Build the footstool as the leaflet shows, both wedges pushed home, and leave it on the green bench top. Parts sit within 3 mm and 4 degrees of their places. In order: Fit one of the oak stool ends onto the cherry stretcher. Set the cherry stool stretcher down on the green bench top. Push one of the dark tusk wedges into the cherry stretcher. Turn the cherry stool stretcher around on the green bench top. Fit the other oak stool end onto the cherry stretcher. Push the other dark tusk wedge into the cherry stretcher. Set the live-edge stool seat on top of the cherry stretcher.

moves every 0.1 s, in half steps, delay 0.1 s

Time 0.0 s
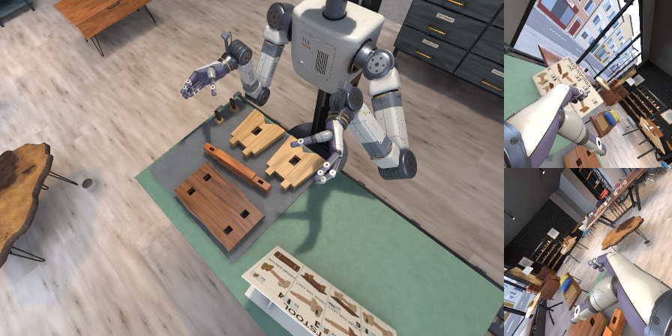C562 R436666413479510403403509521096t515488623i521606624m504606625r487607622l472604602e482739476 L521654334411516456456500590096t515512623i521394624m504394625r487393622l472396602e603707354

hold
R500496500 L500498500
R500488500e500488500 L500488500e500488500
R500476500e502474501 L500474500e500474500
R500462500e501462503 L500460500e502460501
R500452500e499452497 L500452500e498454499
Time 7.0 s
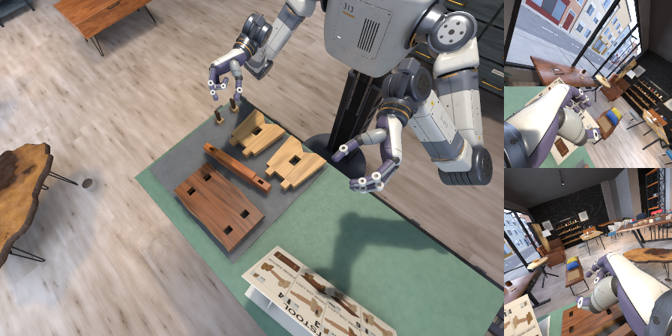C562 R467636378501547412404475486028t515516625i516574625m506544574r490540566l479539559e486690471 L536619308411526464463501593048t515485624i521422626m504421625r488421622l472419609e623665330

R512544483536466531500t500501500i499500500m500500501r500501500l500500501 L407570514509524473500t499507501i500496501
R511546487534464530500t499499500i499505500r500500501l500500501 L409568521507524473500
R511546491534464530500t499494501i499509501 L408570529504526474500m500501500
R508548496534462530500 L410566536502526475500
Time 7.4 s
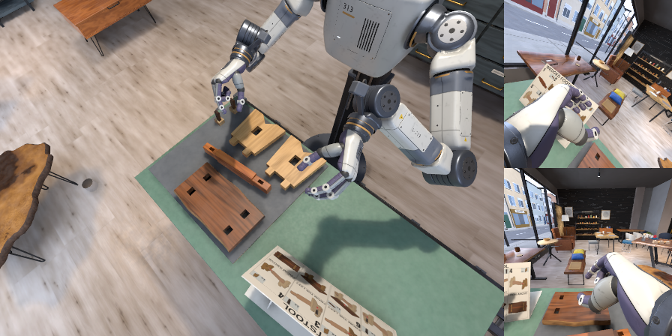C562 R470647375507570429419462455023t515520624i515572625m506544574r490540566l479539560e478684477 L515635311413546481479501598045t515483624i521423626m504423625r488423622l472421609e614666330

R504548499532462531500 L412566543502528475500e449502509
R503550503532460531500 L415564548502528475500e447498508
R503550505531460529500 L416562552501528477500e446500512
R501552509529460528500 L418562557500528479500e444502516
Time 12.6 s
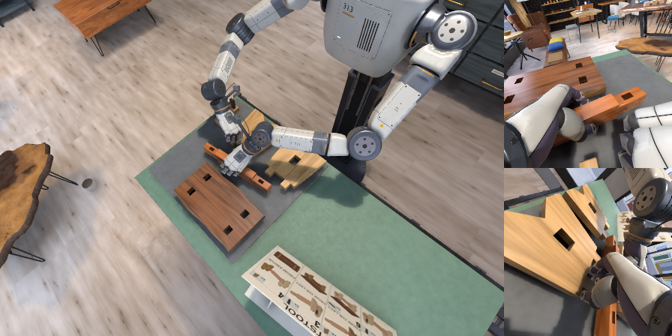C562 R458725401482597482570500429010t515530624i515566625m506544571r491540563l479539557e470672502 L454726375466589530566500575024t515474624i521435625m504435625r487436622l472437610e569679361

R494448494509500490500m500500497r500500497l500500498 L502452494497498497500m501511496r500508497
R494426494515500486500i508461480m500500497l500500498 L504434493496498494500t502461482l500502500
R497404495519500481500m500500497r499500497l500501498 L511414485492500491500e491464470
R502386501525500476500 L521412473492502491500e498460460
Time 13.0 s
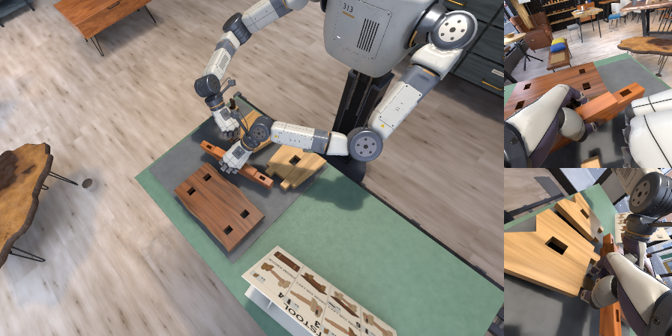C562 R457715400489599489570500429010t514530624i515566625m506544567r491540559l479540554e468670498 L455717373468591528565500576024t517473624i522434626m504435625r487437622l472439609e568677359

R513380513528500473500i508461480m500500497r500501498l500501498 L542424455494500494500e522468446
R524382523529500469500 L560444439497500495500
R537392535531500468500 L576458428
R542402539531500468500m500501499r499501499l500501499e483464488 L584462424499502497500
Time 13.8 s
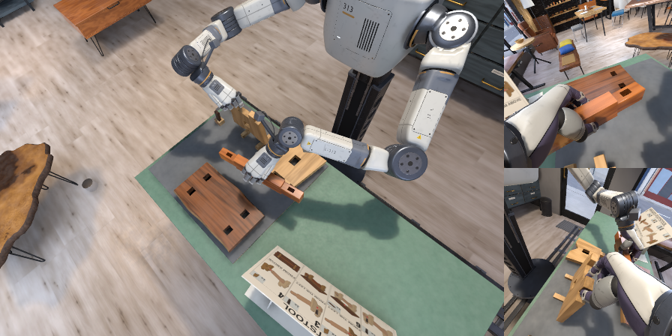C562 R467680410523594523570500429010t512530624i515566625m506545563r490541556l478542551e459656489 L479699352473593524566500575024t517473624i522434626m504435625r487437622l472439609e589670338

R511458510520500477500 L612494454500506500500e617484462
R510466508516500482500e494482485 L613496457e619482471
R506476506512500489500e494480494 L613494457501506498500e619474478
R503484503507500492500t503538482e494482500 L610496458e617468483
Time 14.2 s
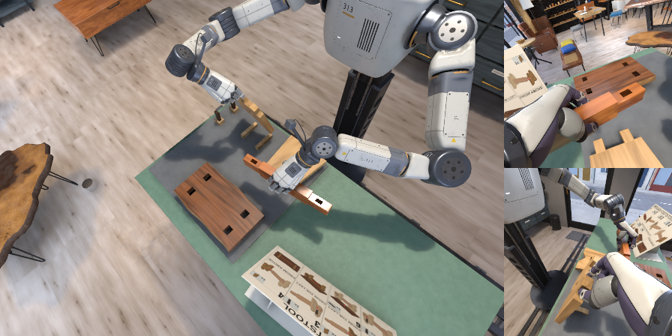C562 R471671413537585536571500429010t517530624i515566625m506545563r490543556l478542551e458653484 L500698343473593525568500573024t517473624i522434626m504435625r487437622l472438610e611667331

R501492503e497490501 L598496463500504500500e607464489
L586498467500504500500
R500498500500500500500 L569496474
R500498500 L556496478t499461482l501502499
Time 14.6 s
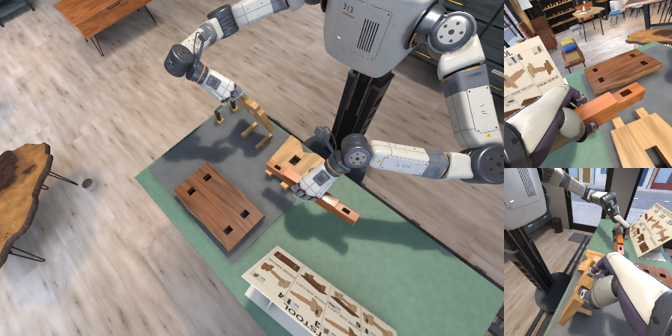C562 R471669413540583539570500429010t516530624i515566625m506545563r490543556l478542551e457651484 L520698336474593525570500571024t517473624i522434626m504435625r487437622l472438610e633661329

L538498485501502498500
L525498489
L512498495
hold
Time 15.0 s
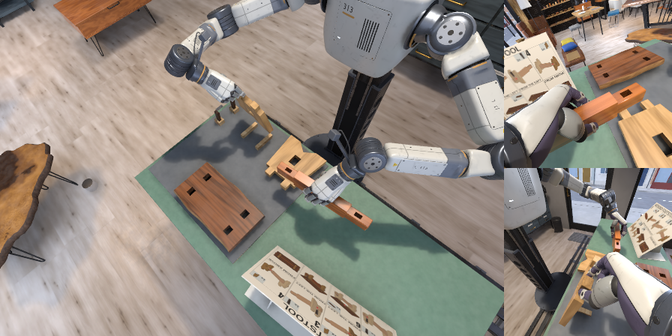C562 R471669413539583539570500429010t516530624i515566625m506545563r490543556l478542551e457651484 L529697332474593526571500570024t516473624i522434626m504435625r487437622l472438609e642657329

L502498501498500499500
hold
hold
hold
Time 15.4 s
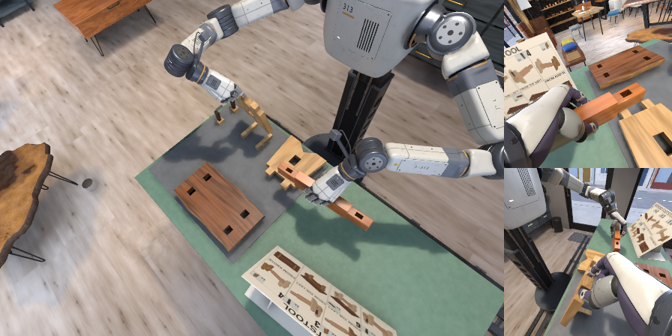C562 R471669413539583539570500429010t516530624i515566625m506545563r490543556l478542551e457651484 L529697332475593526571500570024t516473624i522434626m504435625r487437622l472438609e642656329

hold
R502498501
hold
R501498503501500498500t502537482i508460479 Lt499461482r501507497l501501500
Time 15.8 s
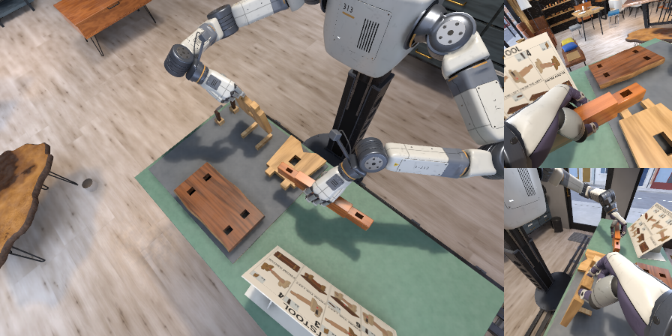C562 R471669413539583539570500429010t516530624i515566625m506545563r490543556l478542551e457651484 L529697332475593526571500570024t516473624i522434626m504435625r487437622l472438609e642656329

R501496503
hold
hold
R506498496498504499500 L510498495
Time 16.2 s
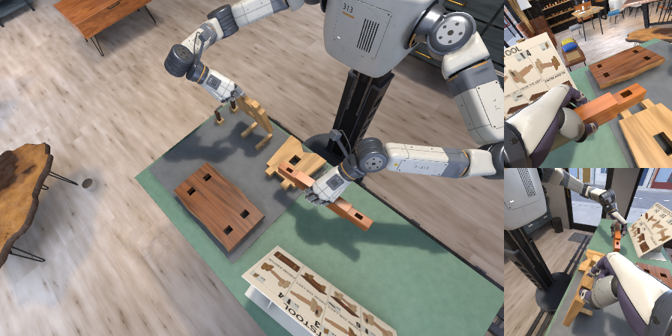C562 R471669414540583540570500429010t514530624i515566625m506545563r490543556l478542551e457651484 L529697332475593526571500570024t516473624i522434626m504435625r487437622l473438609e642656329

R514498490497508501500 L521498488500502500500
R525496481497516501500 L541498478501502503500
R536496474497524503500 L557500468505504504500
R545496464496532505500 L577502456505504504500
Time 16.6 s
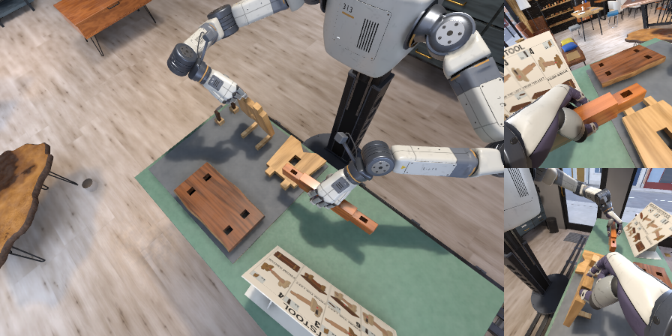C562 R474669411541584536565500424010t514530624i515566625m506545563r490543556l478542551e457651485 L534698329474593527572500570024t516473624i522434626m504435625r487437622l473438609e646654330

R554496457496536507500 L591502446507506504500
R560496452494540506500 L601502440506506506500
R562498453494542506500 L604502439506506506500
R562496453494542506500 L604502439506506506500
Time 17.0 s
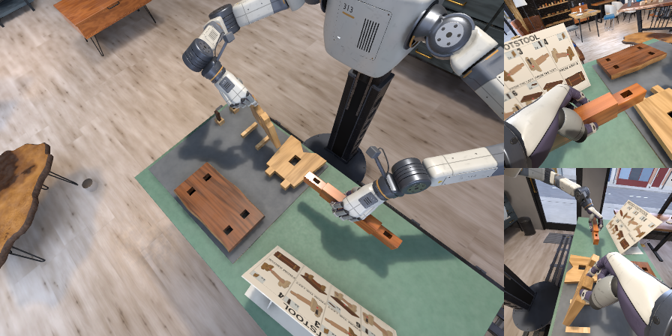C562 R485669402544587523545501411010t514530624i515566625m506545563r490543556l478542551e458653488 L551698319472590532575500567024t516473624i522434626m504435625r487437622l473438609e662642334

R562498453494542506500 L601502442506504506500
R560498450494542506500 L591512448506504506500
R562498451494542506500 L578524454505504504500
R563496449494542506500 L555540467503504503500
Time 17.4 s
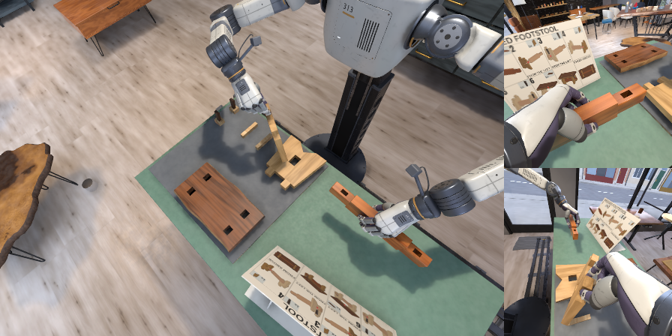C562 R495669393544589510522499402010t513530624i515566625m506545563r490543556l478542551e459654489 L568699310469588536576500565024t516473624i522434626m504435625r487437622l473438609e672629339

R562496451494542506500 L533552481
R562496451494542506500 L515556494502502501500
R562496451494542506500 L505550497
R562496451494542506500t506537482 L502546501
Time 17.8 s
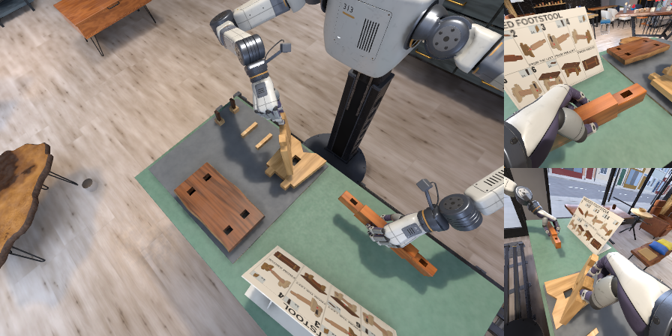C562 R509669382540591493491496400010t513530624i515566625m506545563r490543556l478542551e459656482 L576710305468586539577500563024t516473624i522434626m504435625r487437622l473438609e672630339

R562496451494542506500 L502546501t498461482l500502499
R564498451493542508500 L501542503
R565496450493542508500e536514390 L502536501500500500500
R563496449493544508500e547510383 L502524501505500504500
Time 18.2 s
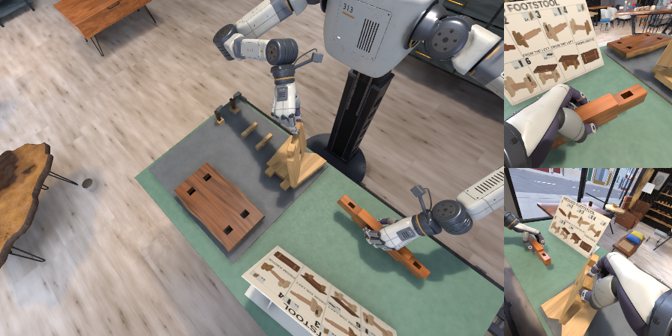C562 R519669373533593482468493405010t513530624i515566625m506545563r490543556l478542551e463659466 L576718305468586539578500563024t515474624i522435626m504435625r487436622l472437609e670636338

R563494449493544508500e555506381 L503512499508500507500
R562496451493542508500e567506383 L503504497511500510500
R564498451493540508500e574502388 L503502499511500510500
R562506453494536506500e578502401 L503500499510498509500
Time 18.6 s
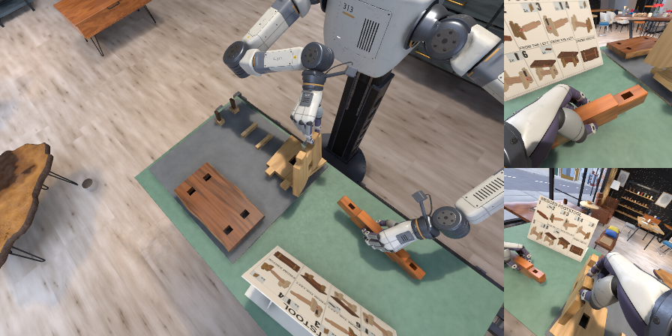C562 R533669361520593469441486420010t514530624i515566625m506545563r490543556l478542551e473661443 L576722305464582545578500563024t514474624i521435626m504435625r487436622l472437609e669640338

R559518454496532507500e575504417 L502500501506498506500
R555542455496522505500e566506439 L499500502503500503500
R550560455497514503500e546492454 Lt501460482r501507498l500502500
R543568459e524476466 L500498500
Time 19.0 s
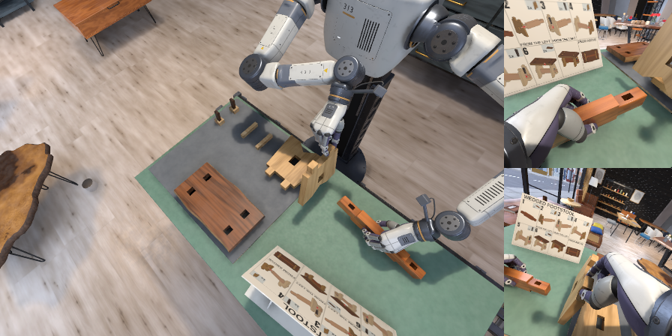C562 R544675352510593464428483433010t514530624i515566625m506545563r490543556l478542551e488662427 L576722305461579547577500563024t514474624i521435626m504435625r487437621l472437609e669642339

R535566465e519478473
R523556476e517498487
R515546486500500500500e514512496
R506530496503500499500t507537482
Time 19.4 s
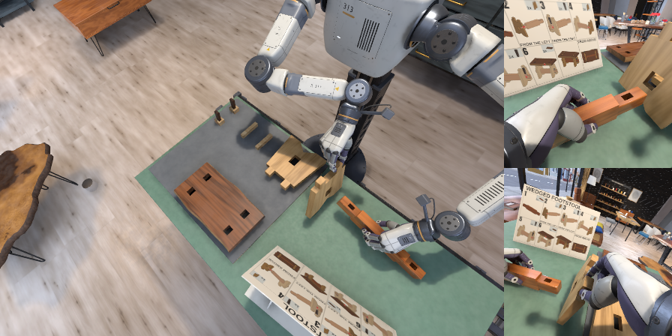C562 R550687345510593464427482435010t514530624i515566625m506545563r490543556l478542551e492659422 L576722305461579547577500563024t515474624i521435626m504435625r488437621l472437609e669642339

R502514501504500495500
R498504499508500490500
R498506499513500485500
R498508499514500483500e494498504
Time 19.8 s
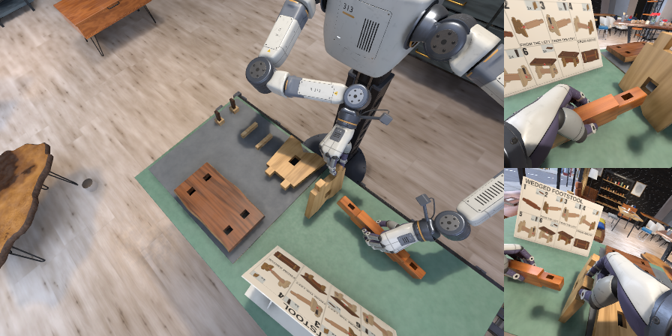C562 R550690345514594468426488434010t515530624i515566625m506545563r490543556l478542551e493661422 L576722305461579547577500563024t515474624i521435626m504435625r488437621l472437609e669642339

R499506497513500485500e492488499
R504506493e496482492
R512508489506500496500e504484487
R515506486e509488486
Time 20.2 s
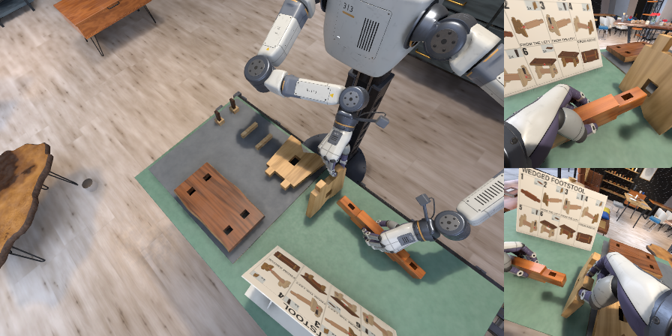C562 R551691344521594474425498434011t515529624i516565625m506545563r490543556l478542551e492660422 L576722305461579547577500563024t515474624i521435626m504435625r488437621l472437609e669642339

R514506488
R511506493
hold
hold
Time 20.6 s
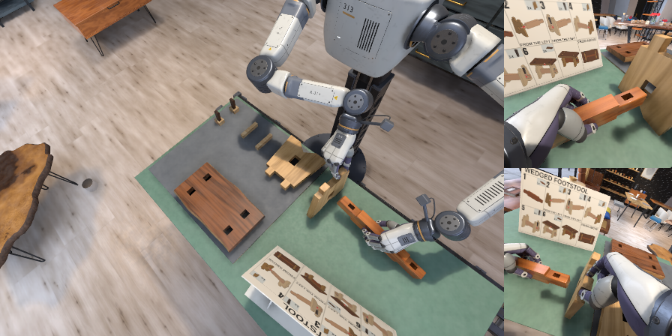C562 R553691342521594474425499434011t515529624i516565625m506545563r490543556l478542551e494658419 L576722305461579547577500563024t515474624i521435626m504435625r488437621l472437609e669642339

hold
R502506501501496498500 L494498498
R503506499503492499500 L488498498
R501504496503490499500 L482498503
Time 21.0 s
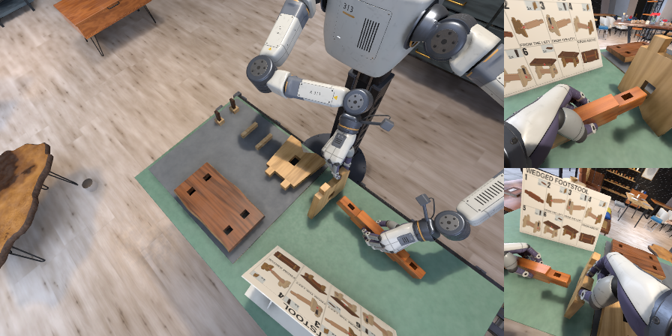C562 R553691342522594474426499433011t515529624i516565625m506545563r490543556l478542551e494658419 L575722305461579547577500563024t515474624i521435626m504435625r488437621l472437609e669642339

R501504496503488499500 L482498509
R501504498500490500500t506539481i507462480 L486498510
R499504497500492500500 L491498510
L494498504
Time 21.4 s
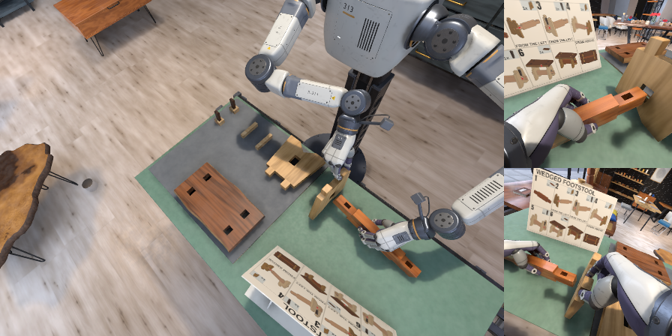C562 R554691341523594476431499428011t516529624i516565624m506545563r490543556l478542551e493657420 L573722306461579547577500563024t515474624i521435626m504435625r488437621l472437609e668643338

Lt502460481r501506498
R498502499
hold
hold
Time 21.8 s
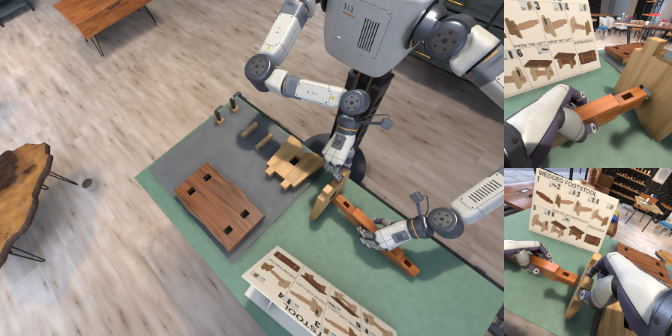C562 R554691341524594477432499427011t515529624i516565624m506545563r490543556l478542551e493657420 L572721307461579547577500563024t515474624i522435626m504435625r488436621l472437609e668643338

L492500504
L487500508e495500496
L484500511e495500496
R499504497 L488502511e495500496
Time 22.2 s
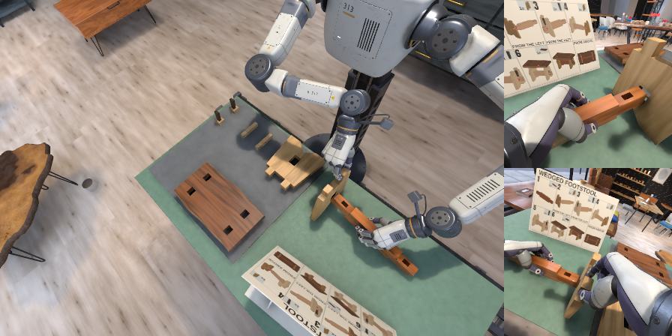C562 R554691341524594477432499427011t515529624i516564624m506545563r490543556l478542551e493657420 L571722307461579547577500564024t515474624i521435626m504435625r488436621l472437609e667643338

L491502510497500497500e497496497
L494500506492500493500e497490495
L496498505485500487500e498480493
L497496503482500484500
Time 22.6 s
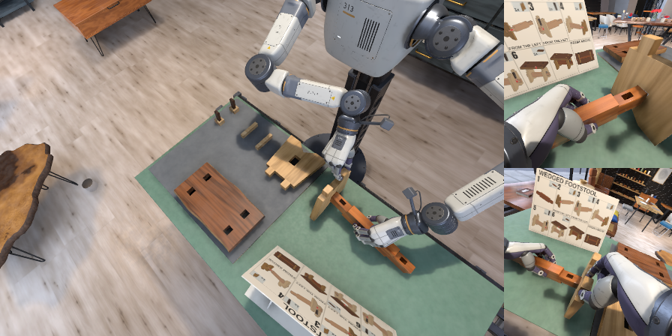C562 R554691341524594477432499427011t516529624i516564624m506545563r490543556l478542551e493657420 L569722309463582544577500564024t515474624i522435626m504435625r488436621l472437609e667642337

Rt505540481i507463481 L498486506479500481500
L497476510477500480500
L496470511478500482500
L496472511480502485500
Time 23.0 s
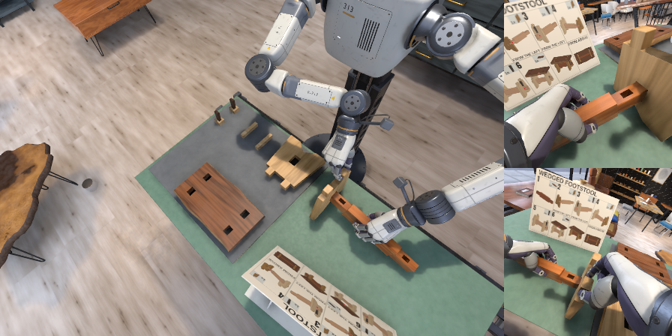C562 R554691341524594477432499427011t515528624i516564624m506545563r490543556l478542551e493657420 L569720310472590534577500564024t515474624i522435626m504435625r488436621l472437609e667637336

L492478512485502487500
R499502497 L488484511489500490500
L486492510494500494500
L489496509
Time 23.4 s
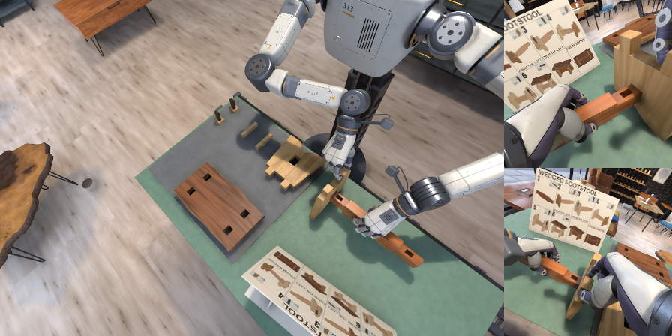C562 R554691341524594477432500427011t515528624i515564624m506545563r490543556l478542551e493657420 L568716312480595524577500564024t515474624i521435626m504435625r488437621l472438609e668635336

L494498506
hold
hold
hold
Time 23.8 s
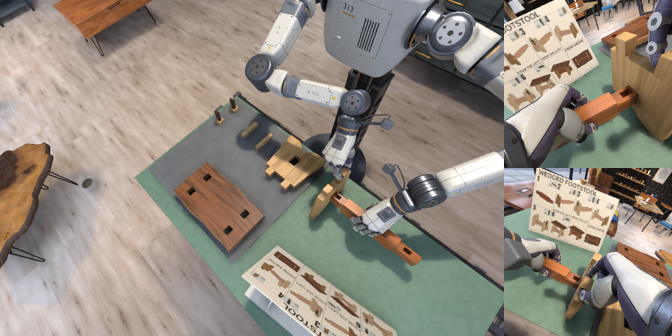C562 R554691341524594477432500427011t515528624i515564624m506545563r490543556l478542551e493657420 L567715313481595523577500564024t515474624i521435626m504435625r488437621l472438609e667635336

R498502499500496500500 L494500504502500501500
R496502499500492500500 L490500511505500504500
R496502499501492498500 L481502519508502507500
R496502499501494498500 L475502525510502508500t503460481m500511495l501502500
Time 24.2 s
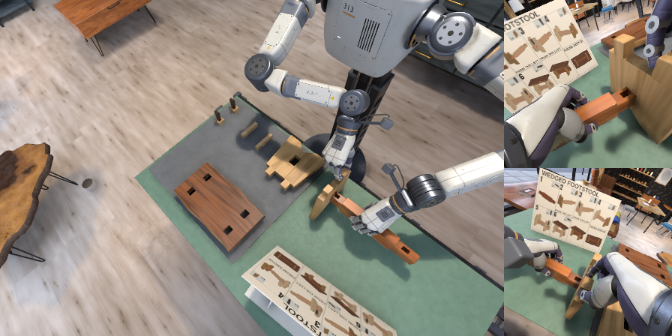C562 R554691341524594478433499425011t515528624i515564624m506545563r490543556l478542551e492657420 L566716314479595525577500564024t515474624i521435626m504435625r488437621l472438609e667635336

L472502529512502508500
L477502526512500508500
L480500523
L481498519503500503500
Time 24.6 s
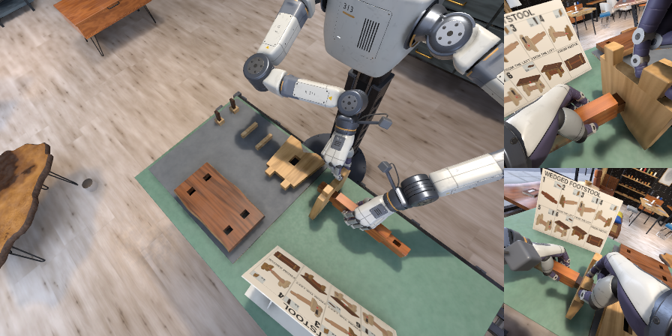C562 R554691341525594478435500424011t516528624i515564624m506545563r490543556l478542551e491657421 L561716319474591532577500564024t516474624i521435626m504436625r488437621l473439609e666638335

L484496516
L487498513
hold
hold
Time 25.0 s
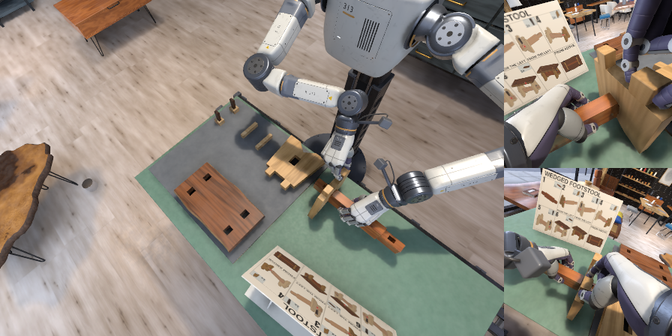C562 R554691341525594478435500424011t516528624i515564624m506545563r490543556l478542551e491657421 L558717322473591532577500564024t516474624i521435626m504436625r488437621l473439609e665639335

hold
R500500500
R501502498500500500500t502532488i505472488
Rt501511497i502490497 L500498500504500501500
